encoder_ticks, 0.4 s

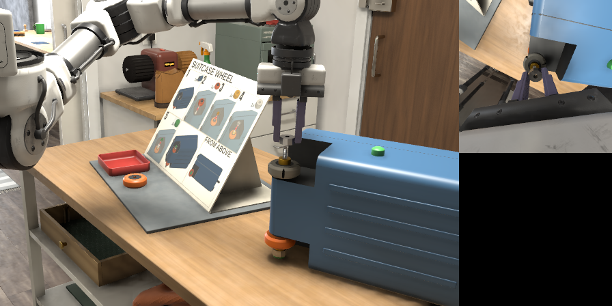R joints -39 110 78 106 67 95 -116, 675 -139 242, -1 -1 -100, 72 -69 0, 26. Torso joints 687. Camera 17 -795 519, 59 74 -32, 78 -62 2
1601,3304,2938,3250,2807,3128,730,26,687

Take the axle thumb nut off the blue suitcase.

1719,3310,2986,3068,2828,3152,801,0,687
